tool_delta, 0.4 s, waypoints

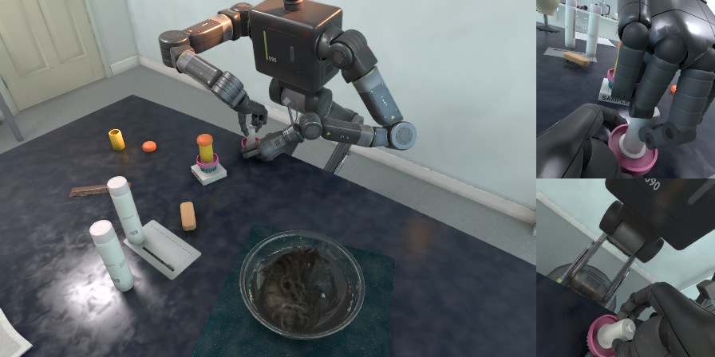R -54 672 1026, 0 100 0, 66 0 75, 23, tips 14 27 125, 24 64 125, 7 66 126, -10 40 66, -22 39 59. L -54 745 1024, -62 61 49, 63 3 77, 50, tips 14 -12 124, 24 -79 125, 7 -76 125, -10 -43 56, -22 -42 51. Base. Camera 765, 0 65 76, 100 -1 0

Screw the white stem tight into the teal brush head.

R500500500500500598483t503517494i498492497m499490496r500500495l501500497 L500500500500500500485t502489499i499507500m500505499r500500500l501500500 B500500500
